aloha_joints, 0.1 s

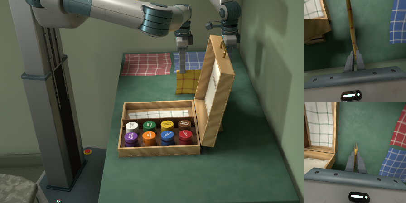R joints 80 10 -104 97 -102 76 -102, 523 46 930, 0 0 -100, -23 97 0, 9. L joints 84 14 -109 66 93 -69 65, 715 87 929, 0 0 -100, -22 97 0, 8. Torso joints 847. Base. Camera 811 -1515 1751, -23 82 -52, 97 24 -5
[1.471, 0.249, -1.903, 1.153, 1.624, -1.201, 1.136, 0.07, 1.400, 0.166, -1.824, 1.702, -1.782, 1.319, -1.786, 0.07, 0.847, 0.000, 0.000, 0.000]

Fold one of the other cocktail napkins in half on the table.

[1.471, 0.249, -1.903, 1.153, 1.623, -1.201, 1.136, 0.06, 1.400, 0.166, -1.824, 1.702, -1.782, 1.319, -1.786, 0.06, 0.847, 0.000, 0.000, 0.000]
